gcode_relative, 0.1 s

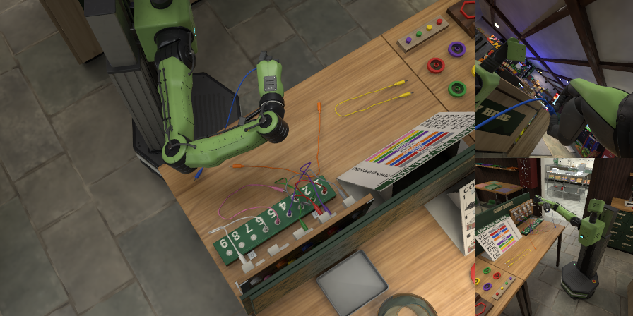R 338 -302 1178, 12 74 -66, 2 66 75, 1, tips 17 35 106, 19 57 108, 6 45 63, -10 43 56. Base. Camera 255 -1091 2512, -2 36 -93, 99 -10 -6

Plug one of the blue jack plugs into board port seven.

G91 G1 X0.0 Y0.0 Z0.0 A0.0 B0.0 C0.0 S0.4
